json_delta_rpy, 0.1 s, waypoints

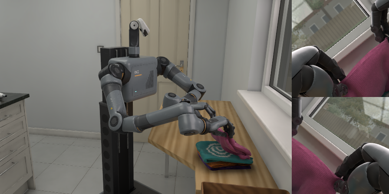R 686 -115 182, 28 58 -76, 33 69 64, 0, tips 17 45 120, 25 60 125, 6 59 125, -13 51 121. L 567 -15 182, 58 26 -78, -72 -30 -63, 1, tips 18 -43 121, 25 -61 125, 6 -60 126, -13 -51 121. Base. Camera 1065 -1096 614, -62 74 -26, 76 64 0

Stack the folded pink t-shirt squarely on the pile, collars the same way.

{"right": {"position": {"x": -9.3, "y": -12.4, "z": -8.6}, "rotation": {"roll": -0.4, "pitch": -0.2, "yaw": 0.1}, "thumb": {"thumb_x": 5.1, "thumb_y": 27.2, "thumb_z": -16.1}, "index": {"index_x": -2.0, "index_y": -25.6, "index_z": -11.8}, "middle": {"middle_x": 0.0, "middle_y": -13.8, "middle_z": -6.6}, "ring": {"ring_x": -0.1, "ring_y": 0.4, "ring_z": 0.0}}, "left": {"position": {"x": -10.2, "y": -12.1, "z": -8.6}, "rotation": {"roll": -0.2, "pitch": 0.4, "yaw": 0.0}, "grip": 0.00, "thumb": {"thumb_x": 4.6, "thumb_y": -30.7, "thumb_z": -17.6}, "index": {"index_x": -2.0, "index_y": 24.8, "index_z": -11.8}, "middle": {"middle_x": 0.0, "middle_y": 14.0, "middle_z": -7.2}, "ring": {"ring_x": -0.1, "ring_y": 0.1, "ring_z": 0.0}}}
